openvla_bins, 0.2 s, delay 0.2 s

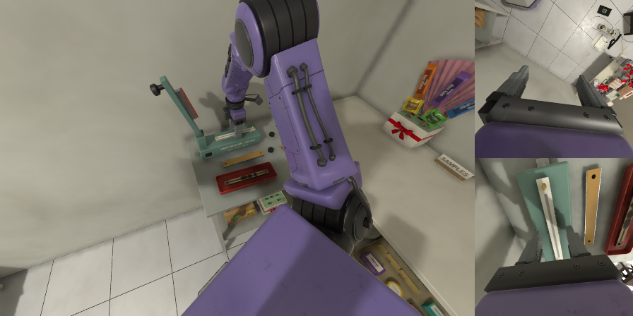R -8 -117 719, 0 61 79, 36 74 -57, 48. L -573 227 178, 0 61 79, -71 56 -43, 94. Head -45 52. Camera 581, 0 -61 -79

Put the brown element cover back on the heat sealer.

138 144 107 128 128 128 130 128 128 128 128 128 128 255 128 128
